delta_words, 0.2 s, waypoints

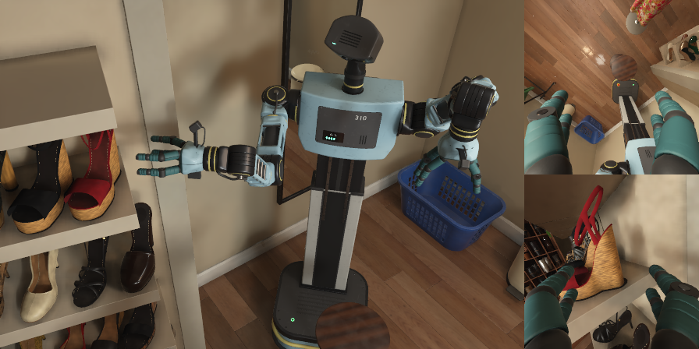R -262 774 945, -100 0 10, 9 28 95, 100, tips 19 -58 131, 19 58 131, -19 58 131, -19 -58 131. L 441 802 892, 0 100 0, -98 0 18, 112, tips 19 66 131, 19 -66 131, -19 -66 131, -19 66 131. Camera 2304, 1 66 75, 100 -1 0

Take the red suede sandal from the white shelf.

R left 16 near 4 tipaway 2 ccw 1 close 1t500500500i500500500m500500500r500500500 L right 0
